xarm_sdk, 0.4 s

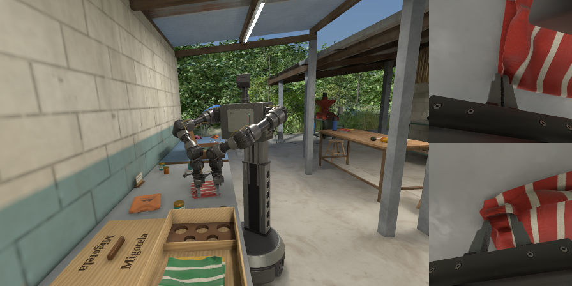R 490 -126 17, -2 -1 -100, -75 -66 2, 36. L 416 -26 19, -1 -1 -100, -76 -65 1, 2. Base. Camera 1416 734 602, -78 -60 -19, -60 80 -5
right.set_servo_cartesian([490.1, -126.5, 17.1, 178.8, 0.0, -48.5])
right.set_gripper_position(280)
left.set_servo_cartesian([416.3, -26.3, 19.1, 179.3, -0.3, -49.1])
left.set_gripper_position(16)
base.move(0.0, 0.0, 0.0)

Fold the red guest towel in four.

right.set_servo_cartesian([491.0, -127.2, 11.0, 178.3, 0.3, -48.8])
right.set_gripper_position(278)
left.set_servo_cartesian([416.3, -26.4, 19.0, 179.3, -0.3, -49.1])
left.set_gripper_position(37)
base.move(-0.1, 0.0, 0.0)
